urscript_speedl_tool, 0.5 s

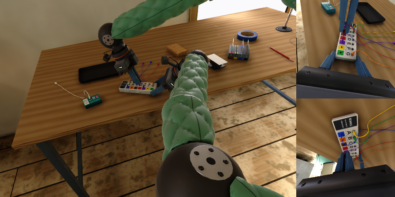R -78 441 624, 36 93 -7, 20 0 98, 5. L -5 484 626, -73 65 19, 26 0 97, 60. Camera 500, -5 65 75, 100 8 0

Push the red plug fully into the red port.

speedl(in_tool([0.007, 0.001, 0.017, 0.00, 0.00, 0.00]), a=5) # right
rq_move(255) # right
speedl(in_tool([0.000, 0.001, 0.000, 0.00, 0.00, 0.00]), a=5) # left
rq_move(148) # left
